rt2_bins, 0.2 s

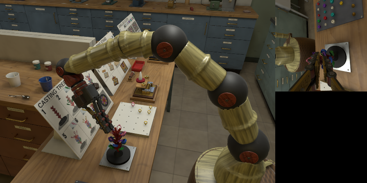R 546 -1 1005, -62 26 -74, 77 -1 -64, 7. Base. Camera 281 589 1594, 19 -81 -55, -97 -23 0

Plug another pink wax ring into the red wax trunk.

0 128 128 128 128 128 128 221 128 128 128
